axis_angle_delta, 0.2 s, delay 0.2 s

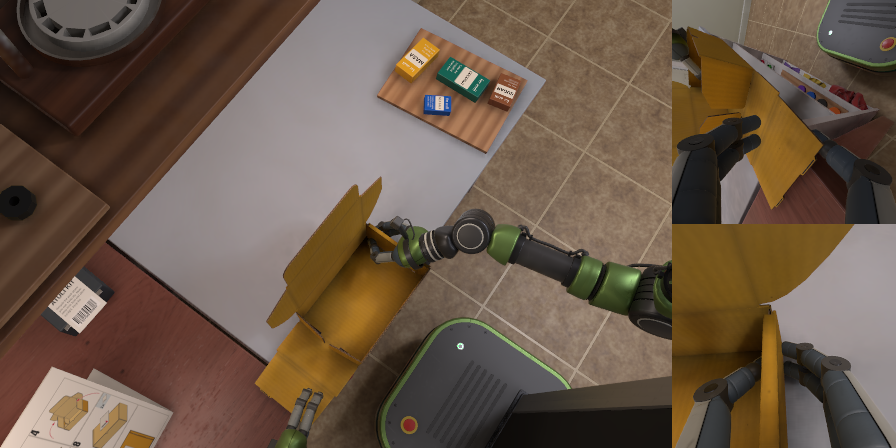R 474 -115 776, 71 -1 -70, -1 -100 0, 4, tips 0 -17 144, 12 4 147, -12 4 145. L 379 255 770, 17 -74 -65, -27 60 -76, 50, tips 0 34 145, 12 -33 146, -12 -33 146. Base. Camera 330 244 1994, 18 -26 -95, -81 -59 0

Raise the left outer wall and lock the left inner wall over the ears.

right position: 0.0 0.1 -0.1; rotation: 0.14 -0.92 0.36 0.9; gripper: 0.0; thumb: 0.0 1.7 -0.7; index: 0.0 -1.6 -0.7; middle: 0.0 -1.3 -0.6
left position: 0.4 -1.2 4.5; rotation: 0.82 0.16 0.55 15.1; gripper: 5.0; thumb: 0.0 0.0 0.0; index: 0.0 0.0 0.0; middle: 0.0 0.0 0.0
base: 0.0 0.0 0.0
